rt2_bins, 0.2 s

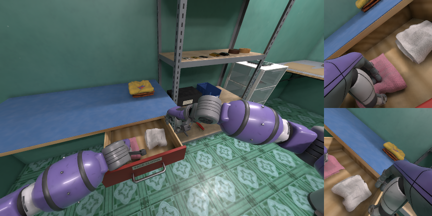R 538 -181 833, 17 5 -98, 94 29 18, 42, tips 15 19 124, 21 76 126, 4 75 125, -13 76 121. L 538 42 696, 4 0 -100, -100 -4 -4, 32, tips 15 -24 124, 21 -71 125, 4 -72 125, -13 -70 121. Base. Head -17 36. Camera 202 -26 1201, 78 -24 -58, -30 -95 0

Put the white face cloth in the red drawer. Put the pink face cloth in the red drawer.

0 128 128 128 128 128 128 144 128 128 128 128 128 128 128 128 128 128 128 128 127 128 129 128 128 128 159 128 129 128 128 127 128 128 129 128 128 127 128 128 128 128 128 128
